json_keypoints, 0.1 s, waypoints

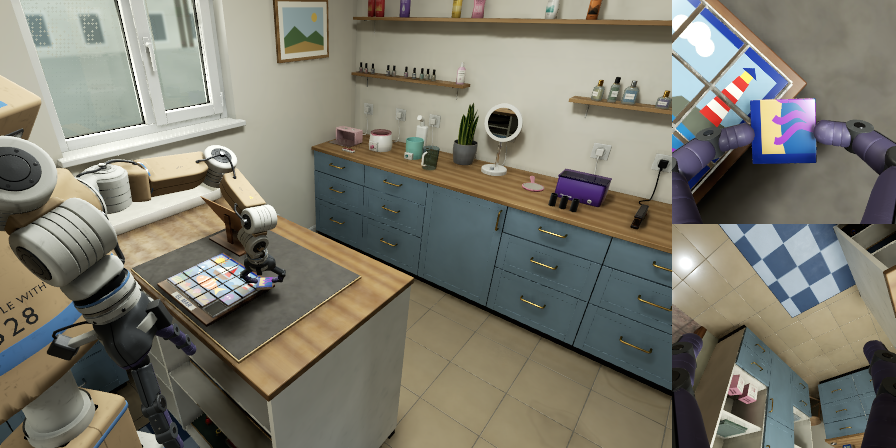R 439 -133 1250, 27 11 -96, -39 92 0, 126, tips 0 -74 146, 0 74 147. L 267 547 901, -8 40 -91, 97 25 2, 43, tips 0 30 130, 0 -29 131. Base. Camera 703 -439 1675, -18 86 -47, 98 20 0
{"right": {"points": [407.1, -146.7, 1364.6, 467.7, -200.4, 1249.8, 410.4, -66.0, 1249.6], "thumb": [0.0, -74.4, 146.1], "index": [0.0, 73.7, 146.7]}, "left": {"points": [277.2, 499.5, 1010.4, 297.6, 554.6, 901.2, 237.0, 539.2, 900.0], "thumb": [0.0, 29.8, 130.4], "index": [0.0, -29.4, 131.0]}, "base": [0.0, 0.0, 0.000]}

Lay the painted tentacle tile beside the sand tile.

{"right": {"points": [407.0, -146.9, 1363.8, 467.3, -200.5, 1248.8, 410.9, -65.7, 1249.3], "index": [0.0, 73.6, 146.7]}, "left": {"points": [258.9, 481.5, 1008.6, 261.3, 535.9, 898.9, 217.0, 516.3, 899.0], "thumb": [0.0, 18.8, 126.4], "index": [0.0, -12.4, 124.0]}, "base": [-0.3, 0.3, 0.000]}
